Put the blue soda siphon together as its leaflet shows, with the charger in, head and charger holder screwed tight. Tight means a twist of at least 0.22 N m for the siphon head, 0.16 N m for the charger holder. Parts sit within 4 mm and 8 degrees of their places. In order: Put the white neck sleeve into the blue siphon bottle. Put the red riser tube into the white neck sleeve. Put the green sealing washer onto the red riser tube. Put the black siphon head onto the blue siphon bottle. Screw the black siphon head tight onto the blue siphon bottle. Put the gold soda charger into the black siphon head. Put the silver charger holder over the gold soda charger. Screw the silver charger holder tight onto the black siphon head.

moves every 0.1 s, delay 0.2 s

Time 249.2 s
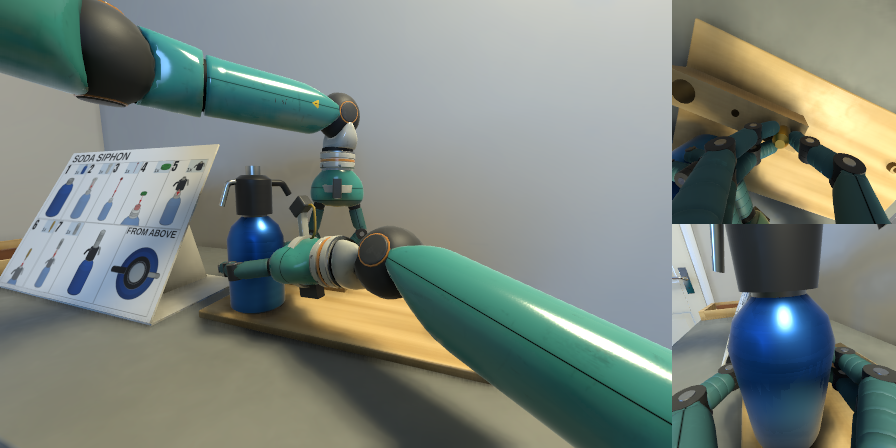C509 R470526353422517560561500579069t500456645i512542645m488543646e557526257 L501526369500600500600500502009t500512645i512487647m488486646e442465324 E523508

L500478500
L500470500500498500500
L498462499500492500500
L495457497500486500500
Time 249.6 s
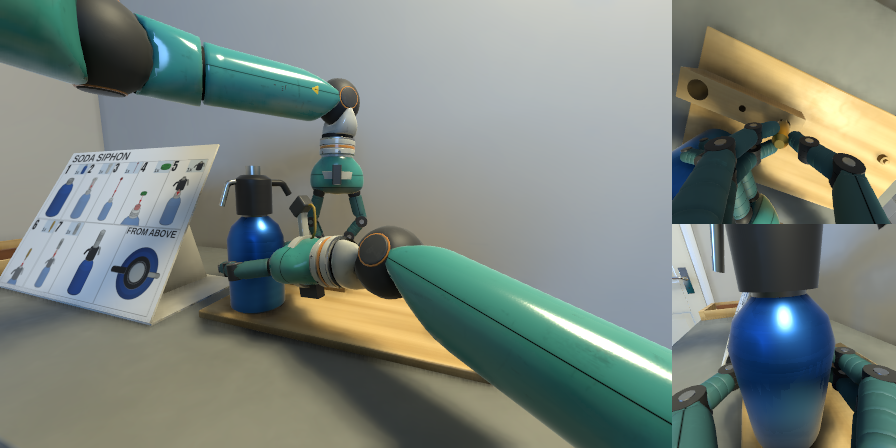C509 R470526353422517560561500579069t500456645i512542645m488543646e557526257 L501521369500600500600500502008t500512645i512487646m488486646e441462324 E523508

L491455495500481500500t500492497
L486454493500478500500i500506498
L482455490500477500500
L480456488500478500500m500507497
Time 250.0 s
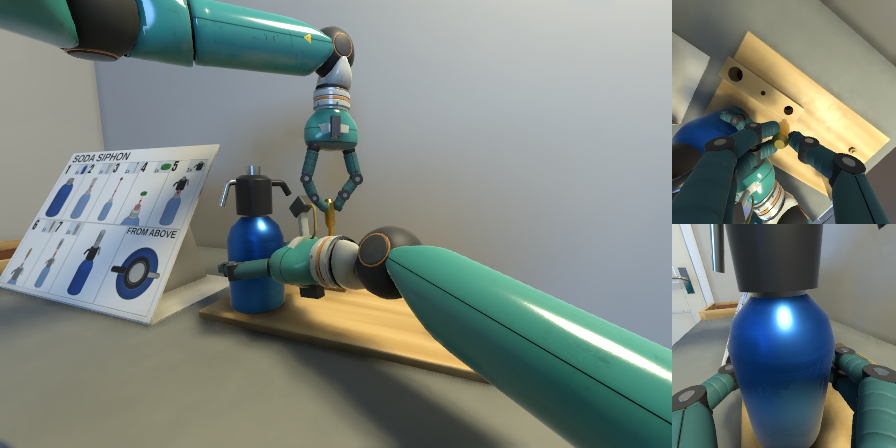C509 R470526353422517560561500579069t500456645i512542645m488543646e557526257 L498501367500600500597500525008t500512645i512487646m488486646e439454323 E523508

L478458487499478500500t500492497i500506497
L475459486499477500500t500491496i500507497e480478491
L471463485500477501500t500490496m500507497e476480488
L467468483500477501500e472481486
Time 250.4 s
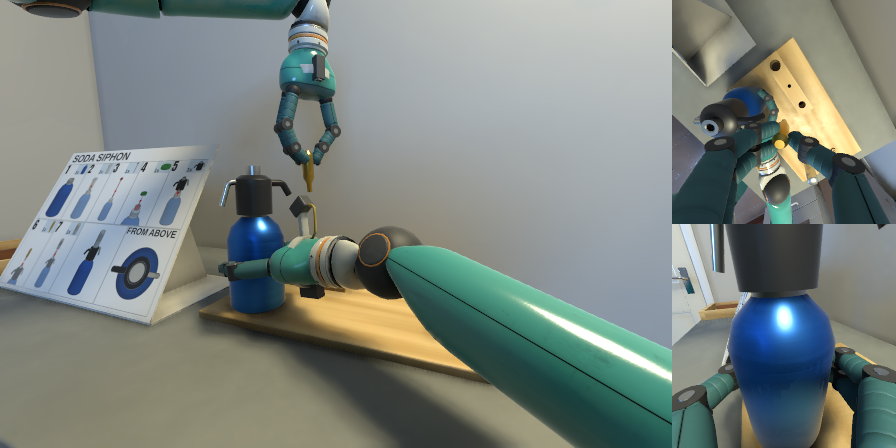C509 R470526353422517560561500579069t500456645i512542645m488543646e557526257 L489482361501600500583500556008t500512645i512488646m488487646e432445320 E523508

L466479481499478500500e468484484
L469488482500479500500m500508497e467489483
L480501488500484500500
L491507495499490500500
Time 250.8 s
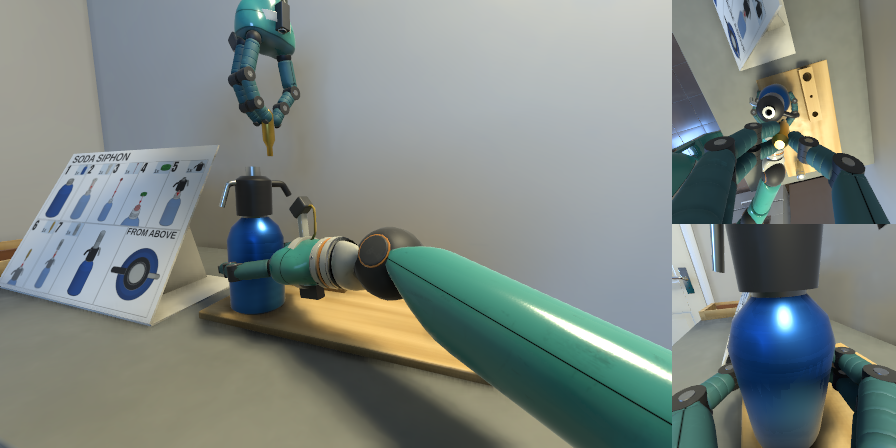C509 R470526353422517560561500579069t500456645i512542645m488543646e557526257 L475470353500600500560500580007t500512645i512488646m488487646e419437313 E523508

L498508499499495500500
hold
hold
L500501501498500501500
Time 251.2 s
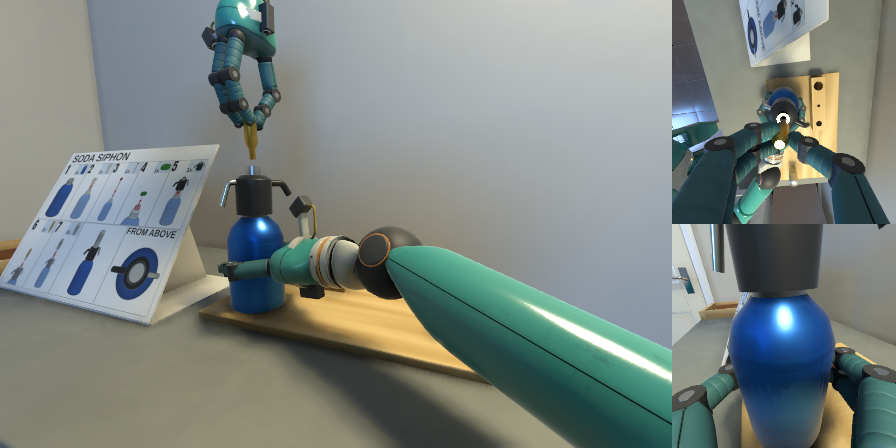C509 R470526353422517560561500579069t500456645i512542645m488543646e557526257 L471472351500600500548500588007t500512645i512488646m488487646e412436310 E523508

L501504502497500502500
L502506502497500503500
L501507501497500502500
L501507501
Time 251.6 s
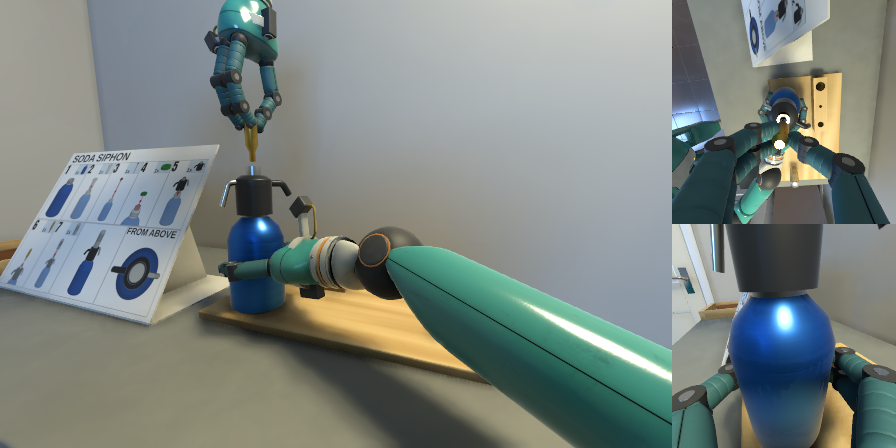C509 R470526353422517560561500579069t500456645i512542645m488543646e557526257 L471473352499600497548503588007t500512645i512488646m488487646e414437311 E523508

L500507500
L500507500
L500506500
hold
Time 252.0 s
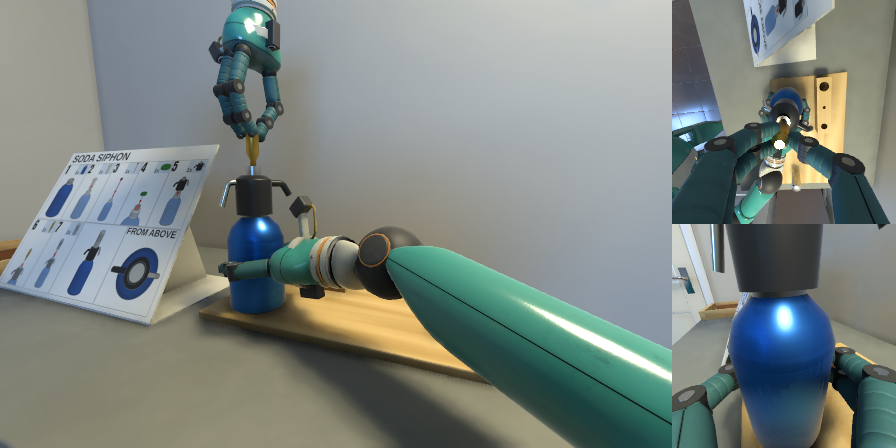C509 R470526353422517560561500579069t500456645i512542645m488543646e557526257 L472476352498600495548506588007t500512645i512488646m488487646e415438312 E523508

hold
Ri500475497
hold
Lt500493497i500506498m500506498
L500501500t500498499i500502499m500502499
Lt500501500i500499500m500499500
Lt500502500i500498500m500498500
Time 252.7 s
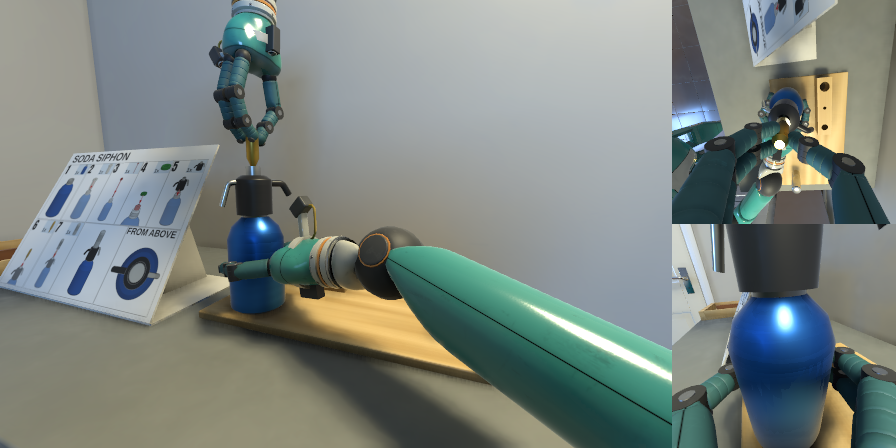C509 R470526353422517560561500579069t500456645i512542646m488543646e557526257 L472477352498600495548505588008t500512645i512487646m488486646e415438312 E523508

Lt500503500i500497500m500497500
Lt500504500i500496500m500496500
Lt500508500i500493500m500493500
Li500495500m500495500
Lm500498500
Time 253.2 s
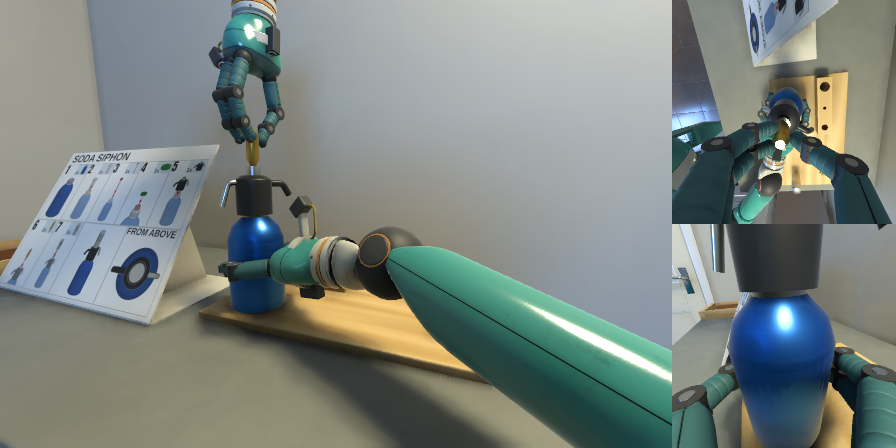C509 R470526353422517560561500579069t500456645i512542646m488543646e557526257 L472478352498600495548505588014t500515645i512484646m488483646e414438312 E523508

hold
L500494500
L502489500500499500500t500505500i500495500m500495500
L511489497501491501500t500508500i500492500m500492500
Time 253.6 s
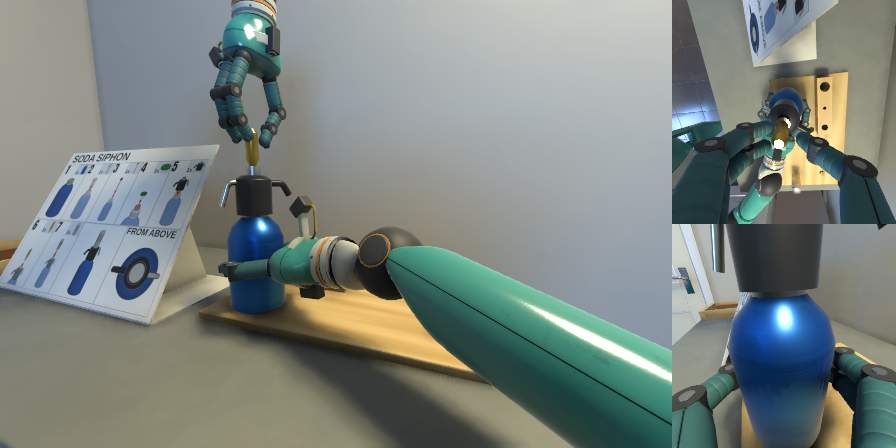C509 R470526353422517560561500579069t500456645i512542646m488543646e557526257 L472478352498600495548505588025t500522645i512480646m488479646e414438312 E523508

L521494493501482501500t500507500
L532505488501477501500
L541516485502476501500
L544522484502475500500
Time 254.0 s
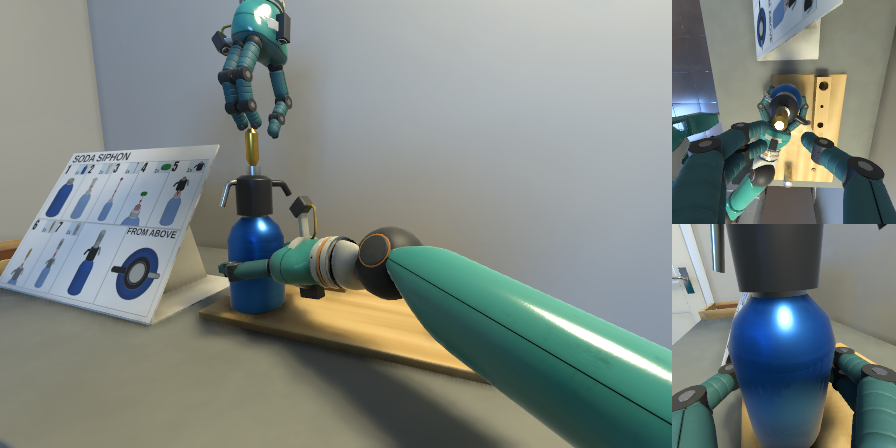C509 R471526353422517561561500579069t500456645i512542646m488543646e557526257 L476474350497600496536505593038t500528645i512474646m488473646e418436313 E523508

L545523483501475500500e525500506
L544523483501475500500
L545523483502475500500
L545523484502474500500
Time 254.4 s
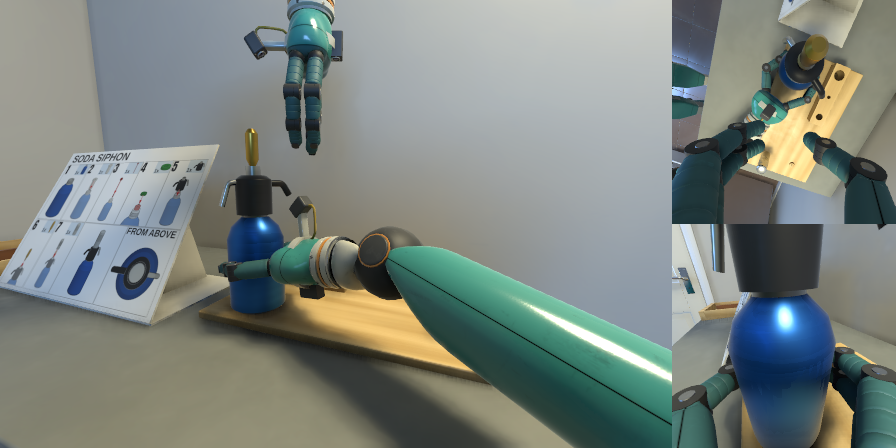C509 R470526353422517560561500579069t500456645i512542646m488543646e557526257 L494482344498600497499503600041t500530645i512472646m488472646e428437316 E523508

L544523484501474499500
L544524484501474499500
L543526484501474499500
L542528484501474500500
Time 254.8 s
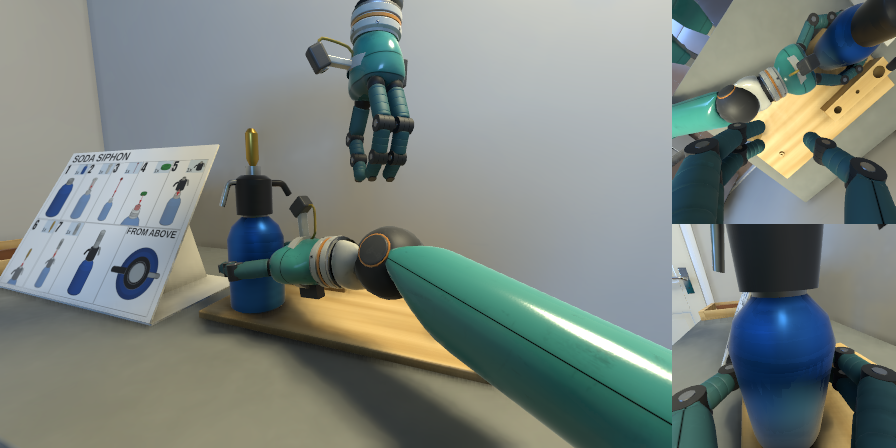C509 R470526353422517560561500579069t500456645i512542646m488543646e557526257 L514492337498600498462501592041t500530645i512472646m488471646e443438319 E523508

L539530486502473500500e535508497
L533532488502474499500e530509497
L525532490501476499500e523512498
L513527495500483499500e513509499
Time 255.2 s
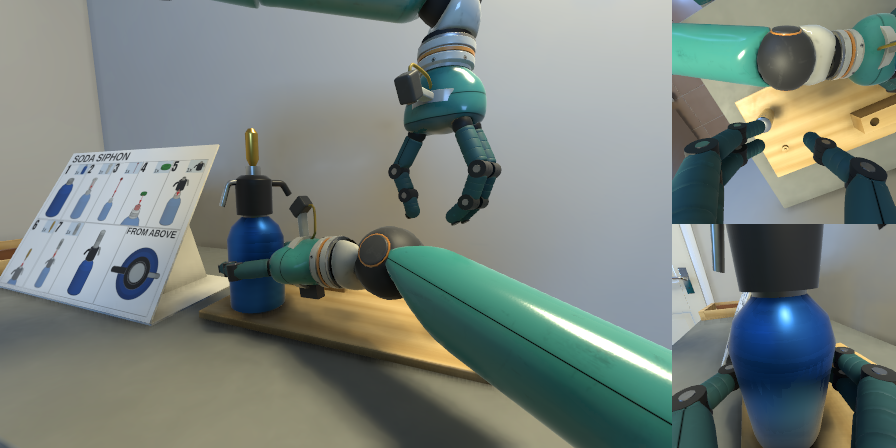C509 R470526353422517560561500579069t500456645i512542646m488543646e557526257 L533504330499600499429500570041t500530645i512472646m488471646e460442319 E523508

L505517498501490499500e504505500
L501508500501495499500
hold
hold
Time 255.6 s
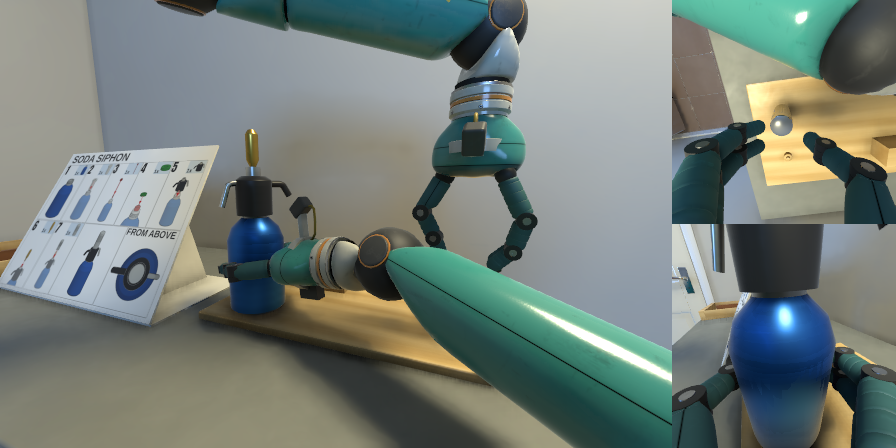C509 R470526353422517560561500579069t500456645i512542646m488543646e557526256 L540516328500600500413500549041t500530645i512472646m488471646e467446318 E523508

L500500500
L500501500
L499505500
L499510499
L500516499
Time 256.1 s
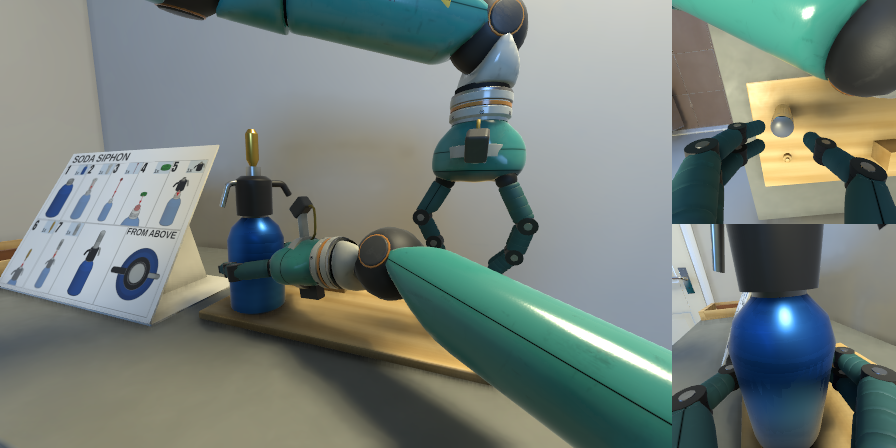C509 R470526353422517560561500579069t500456645i512542646m488543646e557526257 L540516328500600500412500548041t500530645i512472646m488471646e467446319 E523508

L500520499t500496500i500504500m500503500
L500516500t500495500m500504500
L500510500i500505500
L500505500t500495500i500504500m500504500
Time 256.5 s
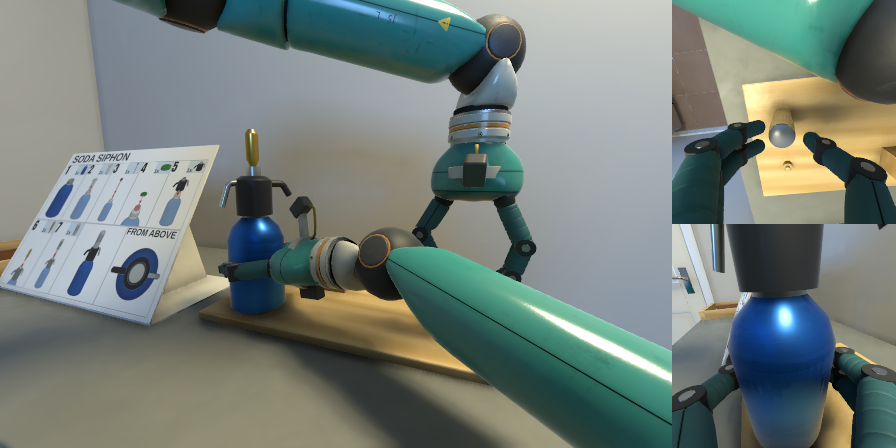C509 R470526353422517560561500579069t500456645i512542646m488543646e557526257 L540522328500600500412500548041t500530645i512472646m488471646e467449319 E523508

Lt500495500i500504500m500504500
Li500504500m500504500
Lt500495500i500504500m500504500
Lt500495500i500505500m500504500
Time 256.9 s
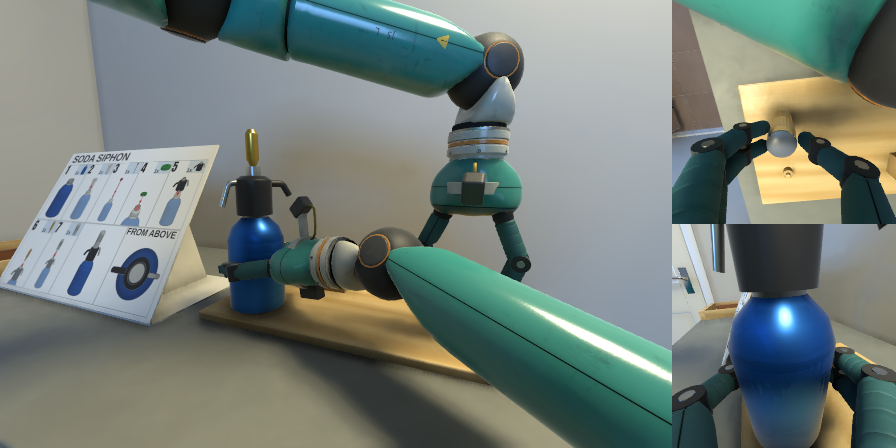C509 R470526353422517560561500579069t500456645i512542646m488543646e557526256 L540526328500600500412500548029t500523645i512477646m488477646e467451319 E523508

Lt500501500i500499500m500504500
Lt500490496i500508497m500507498
Lt500479491i500516494m500515495
L500499500t500477490i500518494m500516494
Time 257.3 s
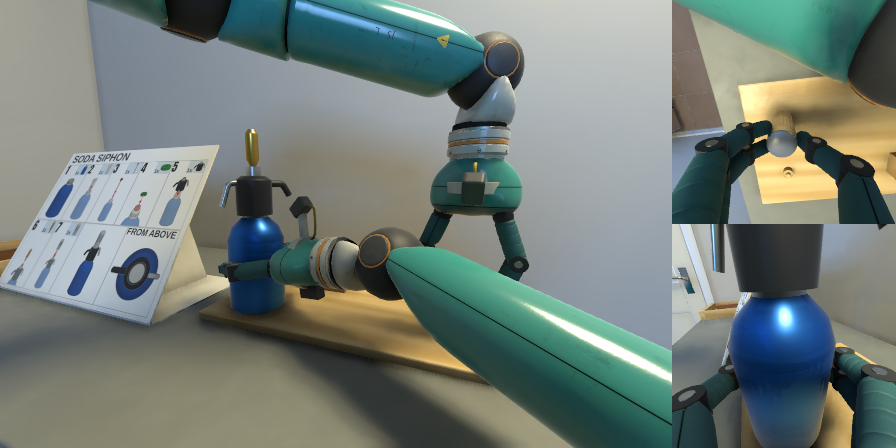C509 R470526353422517560561500579069t500456645i512542646m488543646e557526257 L540526328500600500412500548025t500521646i512479647m488480647e467451319 E523508

L500493500t500480492i500515495m500514495
L500485501i500516494m500515494
L496473504500496500500
L491462508499492500500
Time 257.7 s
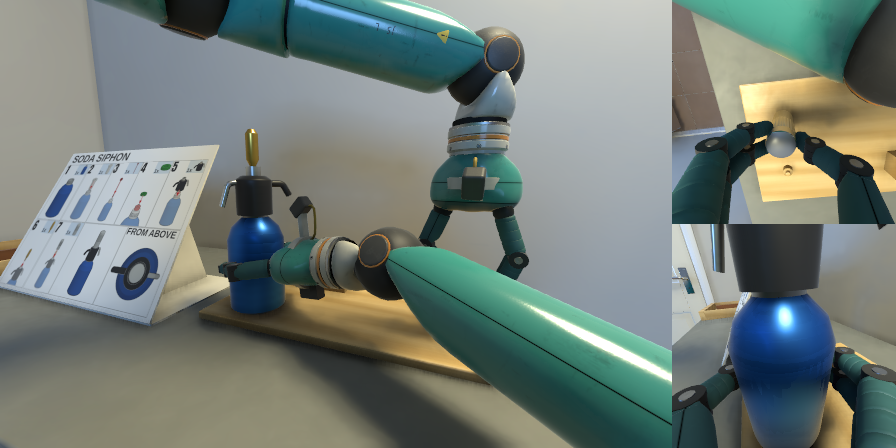C509 R470526353422517560561500579069t500456645i512542646m488543646e557526256 L539523328500600500412500548021t500518645i512480646m488480646e467450319 E523508

L483458515500490500500
L476459521500489501500
L472462525500489501500
L470464527500489500500
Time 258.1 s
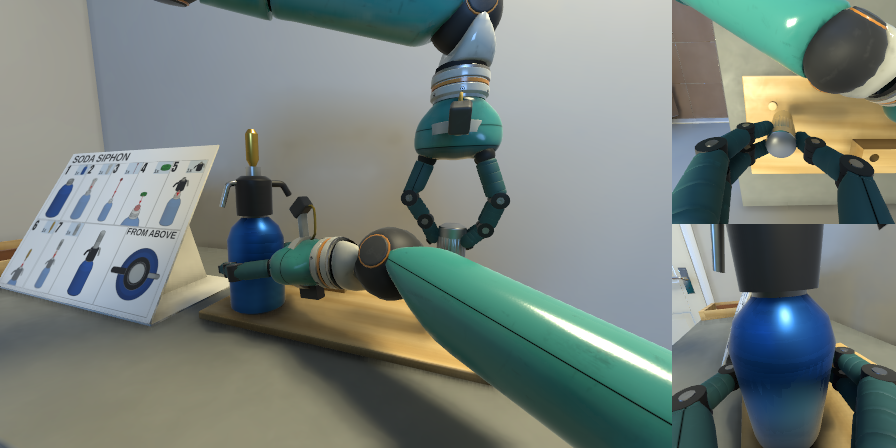C509 R470526353422517560561500579069t500456645i512542646m488543646e557526257 L534508332500600500407500537021t500518645i512480646m488480646e462443319 E523508

L467467527500489500500
L465467525500489500500
L463467521500489501500
L462466518500488501500
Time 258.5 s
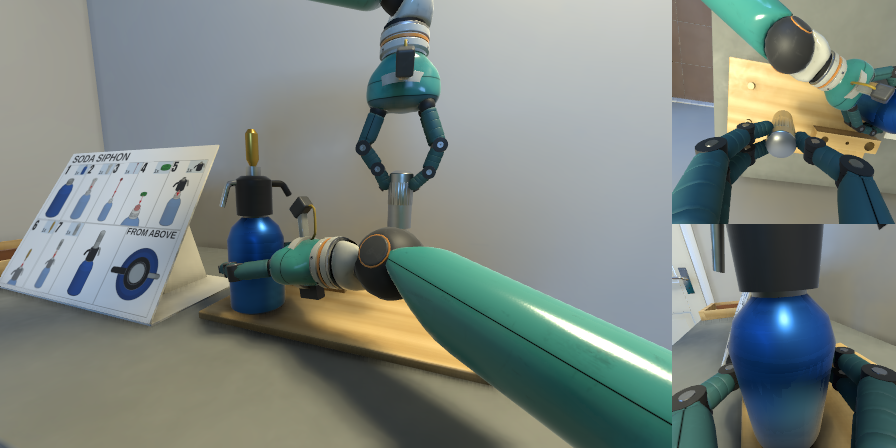C509 R470526353422517560561500579069t500456645i512542646m488543646e557526256 L520492344500600500402500521021t500518645i512480646m488480646e451437318 E523508

L461466514500488500500
L459466510500489500500
L458466506500489501500
L458467504500489501500e474485488
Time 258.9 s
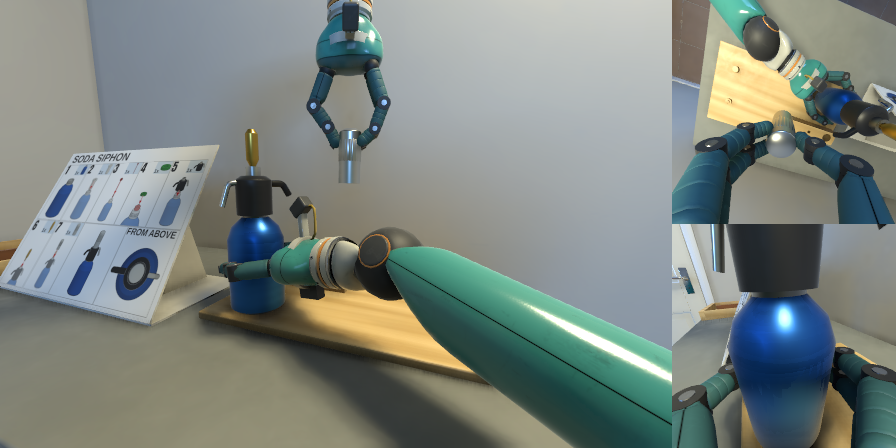C509 R470526353422517560561500579069t500456645i512542646m488543646e557526256 L503477351501600500400501504021t500518645i512480646m488480646e440431316 E523508

L458467502500489500500
L457468500500489500500e474485485
L459473499500489501500e476488485
L464479498500489501500e479493488
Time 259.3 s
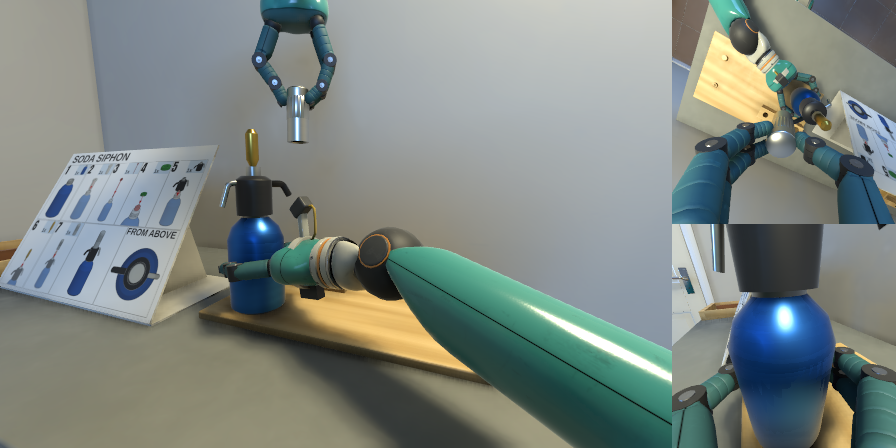C509 R470526353422517560561500579069t500456645i512542646m488543646e557526256 L485463352501600500401501487021t500518645i512480646m488480646e428426311 E523508

L475492498499492501500e484499493
L487502499500494500500
L495505500
hold
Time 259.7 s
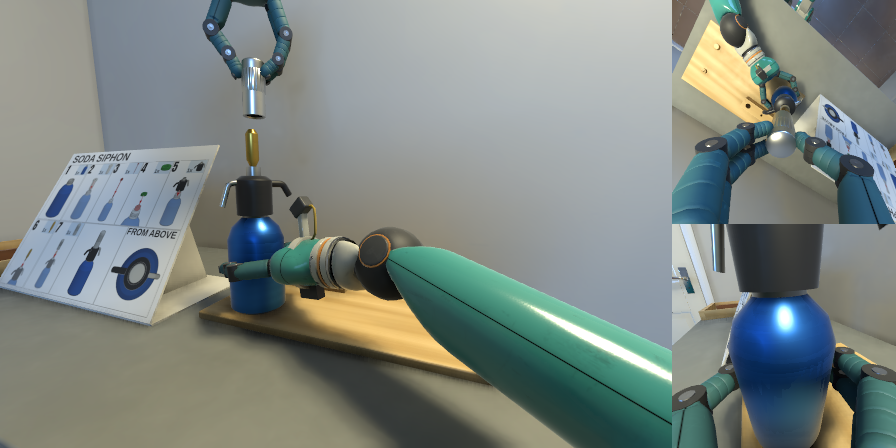C509 R470526353422517560561500579069t500456645i512542646m488543646e557526257 L471457351500600500403500474021t500518645i512480646m488480646e418422305 E523508

hold
L500504500
L500507500500500499500
L499509500
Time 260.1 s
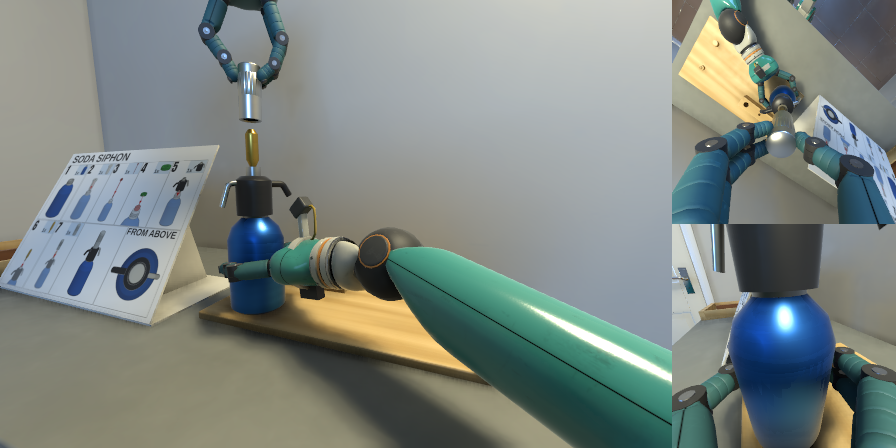C509 R470526353422517560561500579069t500456645i512542646m488543646e557526256 L471457351500600500404500472021t500518645i512480646m488480646e417423305 E523508

L499511500501500499500
L500514500
L500517500
L500521500
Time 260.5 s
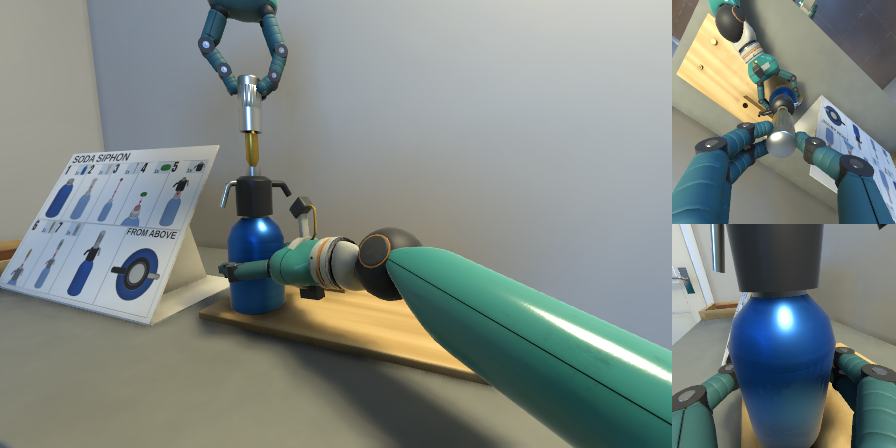C509 R470526353422517560561500579069t500456645i512542646m488543646e557526256 L470462351501600501404502472021t500518645i512480646m488480646e414425305 E523508

L500523500
L500520500
L500514500
L500510500
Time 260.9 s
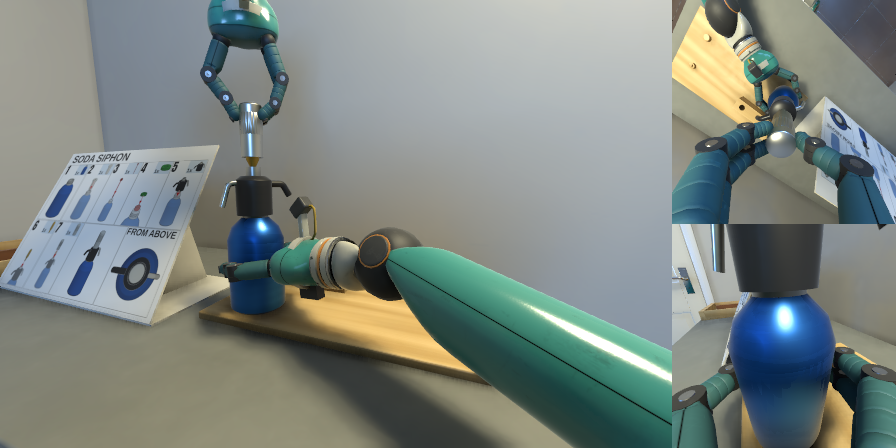C509 R470526353422517560561500579069t500456645i512542646m488543646e557526256 L470471351501600501404501472021t500518645i512480646m488480646e412428306 E523508

L499507500
hold
Lt500478490i500518494m500518494
Lt500476488i500520492m500520492
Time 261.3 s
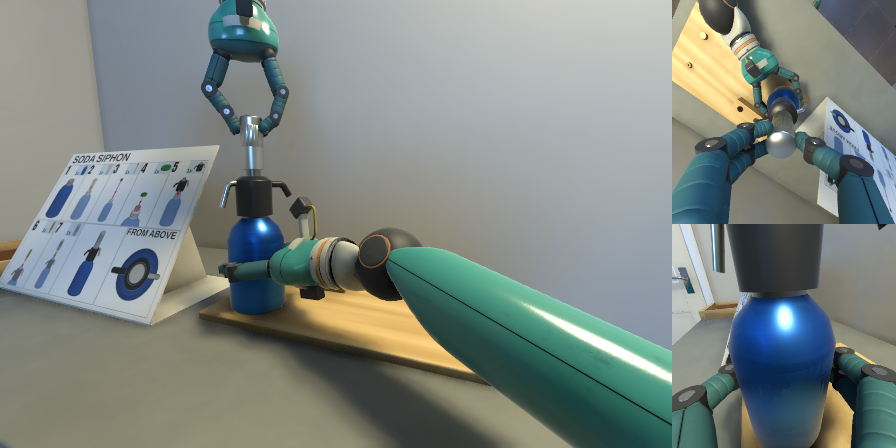C509 R470526353422517561561500579069t500456645i512542646m488543646e557526257 L470475351502600501404502472020t500518645i512481646m488481646e411429306 E523508

Lt500473486i500522491m500522491
L500503500500503500500
L500503501499516500500
L499503501499531500500
L500503502499545500500e502502502
L500503502499554500500
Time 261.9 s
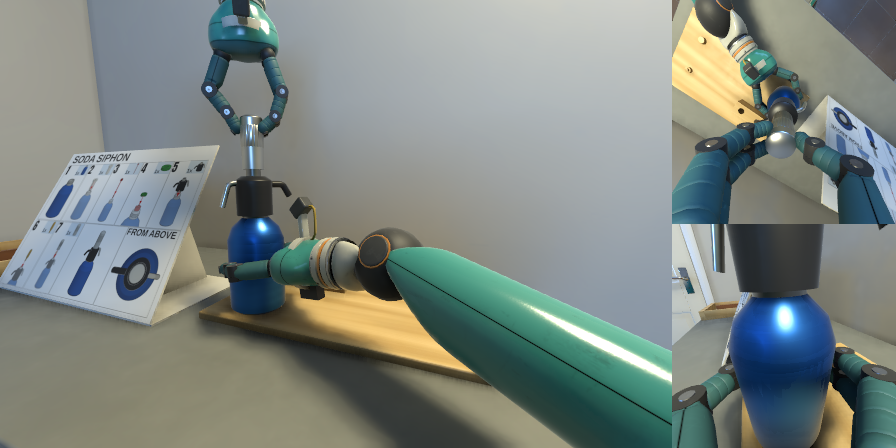C509 R470526353422517560561500579069t500456645i512542646m488543646e557526257 L470475351502600501403502476020t500518644i512481646m488481646e411430306 E523508

L500503502500558500500
L500503502500559500500
L501502502499559500500
L501502501499559500500e505502504
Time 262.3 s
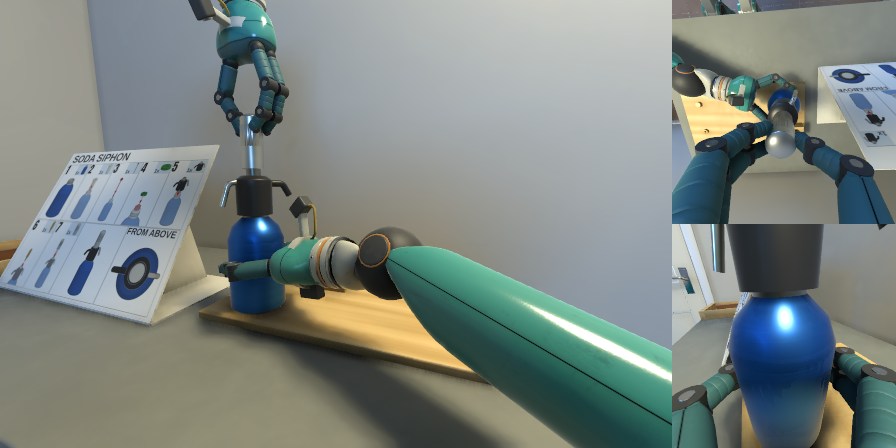C509 R470526353422517560561500579069t500456645i512542646m488543646e557526257 L471474351502600499415502553020t500518644i512481646m488481646e411431307 E523508

Rt500531494m500474495 L502502501500559500500
L502502501500559500500
L501502501499558500500
L501502500499559500500
